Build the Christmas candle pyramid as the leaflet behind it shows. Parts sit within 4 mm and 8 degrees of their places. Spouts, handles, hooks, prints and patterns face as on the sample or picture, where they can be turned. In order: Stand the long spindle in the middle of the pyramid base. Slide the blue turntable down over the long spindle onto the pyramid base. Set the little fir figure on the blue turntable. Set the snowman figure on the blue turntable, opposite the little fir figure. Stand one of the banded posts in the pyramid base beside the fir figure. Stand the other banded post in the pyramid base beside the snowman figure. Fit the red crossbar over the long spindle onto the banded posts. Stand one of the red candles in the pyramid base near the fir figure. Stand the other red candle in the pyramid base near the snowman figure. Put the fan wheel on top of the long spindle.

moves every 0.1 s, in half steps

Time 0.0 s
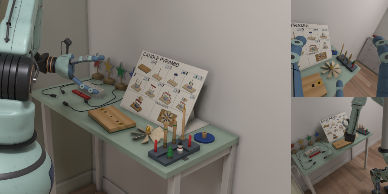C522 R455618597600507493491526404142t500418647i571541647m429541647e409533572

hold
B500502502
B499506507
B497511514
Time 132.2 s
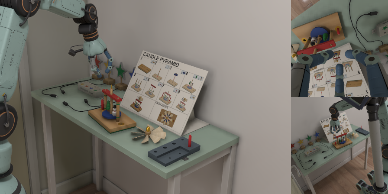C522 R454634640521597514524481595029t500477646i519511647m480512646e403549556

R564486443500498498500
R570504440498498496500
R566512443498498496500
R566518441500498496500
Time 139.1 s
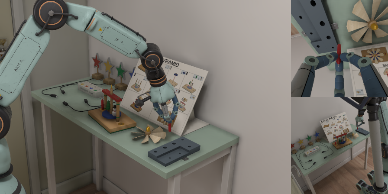C522 R519656579527595515500485599005t500488646i508505646m491505646e426557551

R421494552498482504500t500516491i482487486m517490488
R423496552498482504500t500517490i481487485m518490487
R423498552498482504500m518490488
R427502550498484504500
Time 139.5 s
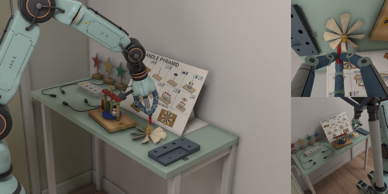C522 R501655590523596517487486598004t500488646i508505646m491505645e416552552

R427504548498484504500
R429506548498484502500
R429508548498482502500
R432510545498484504500
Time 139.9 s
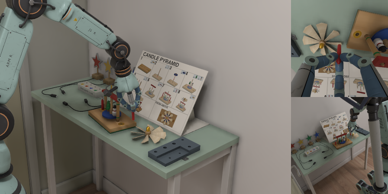C522 R485656601520596518475488596004t500488646i508505646m491505645e409550552

R444518538498486504500
R459526528498490502500
R478528516i481486486
R492524505
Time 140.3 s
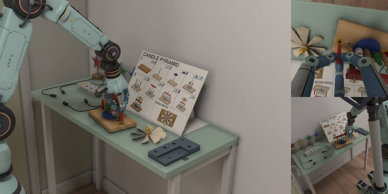C522 R476661608517597518468489594004t500488646i508505646m491505645e408550553

R500512500
hold
hold
R502502500
R502506500498500502500
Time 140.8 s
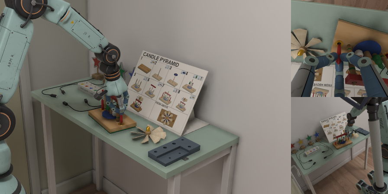C522 R476663608517597518468488594004t500488646i508505646m491505645e409550554

R500508500496500502500i481485485m517490489
R500510500
R500510500498500500500
R500508500
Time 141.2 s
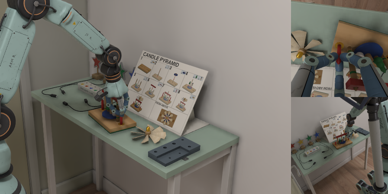C522 R476665607516597516468490594004t500488646i508505646m491505645e410551555

R500506500
hold
hold
hold
R500506502
